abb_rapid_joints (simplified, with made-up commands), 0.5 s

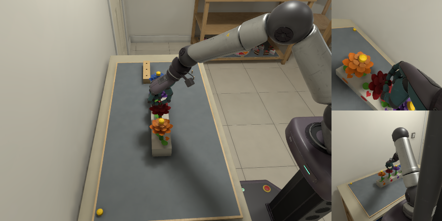R joints 22 47 -18 84 -114 -41 89, 603 -255 163, 0 0 -100, 98 19 0, 5, tips 17 32 107, 18 60 108, 7 44 66, -10 42 59, -22 40 53. Torso joints 727. Base. Camera 630 415 819, -5 -69 -72, -100 6 2
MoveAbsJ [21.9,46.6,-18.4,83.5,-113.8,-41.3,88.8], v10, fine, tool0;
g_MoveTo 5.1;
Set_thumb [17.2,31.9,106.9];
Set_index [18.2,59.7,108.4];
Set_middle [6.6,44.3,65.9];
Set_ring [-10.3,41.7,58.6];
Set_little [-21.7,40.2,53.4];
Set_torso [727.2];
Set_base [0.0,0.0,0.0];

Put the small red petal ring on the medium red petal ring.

g_MoveTo 5.3;
Set_thumb [17.1,31.0,106.9];
Set_index [18.3,60.9,108.5];
Set_middle [6.5,44.3,65.8];
Set_ring [-10.0,41.5,58.8];
Set_little [-21.3,40.2,53.8];
Set_base [0.0,-0.1,0.0];
